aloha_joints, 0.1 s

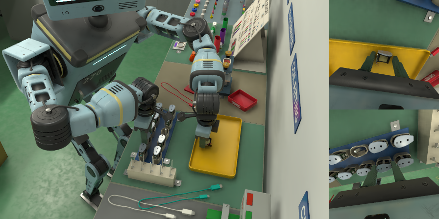R joints 130 31 -99 116 94 -84 61, 434 -99 856, 0 -1 -100, 40 -92 1, 40. L joints 132 2 -116 61 -70 84 75, 589 45 826, -8 17 -98, -35 92 18, 49. Torso joints 330. Base. Camera 991 -685 1720, -46 57 -67, 78 63 0
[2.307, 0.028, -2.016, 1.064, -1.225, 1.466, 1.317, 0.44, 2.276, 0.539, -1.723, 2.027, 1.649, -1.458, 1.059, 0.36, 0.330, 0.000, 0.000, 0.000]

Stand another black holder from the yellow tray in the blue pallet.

[2.303, 0.029, -2.018, 1.066, -1.228, 1.462, 1.319, 0.31, 2.270, 0.540, -1.726, 2.028, 1.640, -1.454, 1.060, 0.50, 0.330, 0.000, 0.000, 0.000]
